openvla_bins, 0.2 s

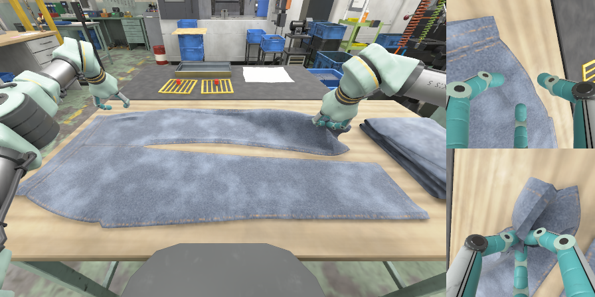R 335 -87 579, 18 30 94, -28 93 -24, 4, tips 0 -9 144, 9 6 142, -9 6 142. L -428 -187 715, -13 29 95, -20 -94 26, 52, tips 0 34 146, 30 -17 146, -29 -17 147. Base. Head 0 40. Camera 401, 0 -76 -65

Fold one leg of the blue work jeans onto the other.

123 128 119 144 132 125 16 128 129 127 128 128 128 128 128 128 128 128 128 128 128 128 94 128 128 128 128 128 128 128 128 128 128 128 128 128 128
